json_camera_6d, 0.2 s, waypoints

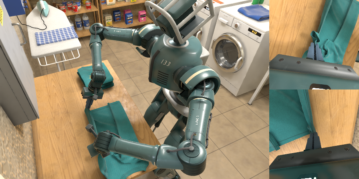R -268 96 1186, -37 79 50, -84 -5 -54, 2. L -153 265 920, -22 37 90, 86 -36 35, 3. Base. Camera 928, 0 -74 -68
{"right": {"position": [-0.268, 0.096, 1.186], "rotation": [0.400, 0.614, -0.681, -0.841, -0.051, -0.539], "gripper": 0.002}, "left": {"position": [-0.153, 0.265, 0.920], "rotation": [-0.453, -0.858, 0.244, 0.864, -0.356, 0.355], "gripper": 0.003}, "base": [0.000, 0.000, 0.000]}

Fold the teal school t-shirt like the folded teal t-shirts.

{"right": {"position": [-0.263, 0.093, 1.187], "rotation": [0.400, 0.618, -0.677, -0.826, -0.077, -0.558], "gripper": 0.001}, "left": {"position": [-0.142, 0.259, 0.922], "rotation": [-0.385, -0.888, 0.250, 0.894, -0.291, 0.341], "gripper": 0.002}, "base": [0.000, 0.000, 0.000]}
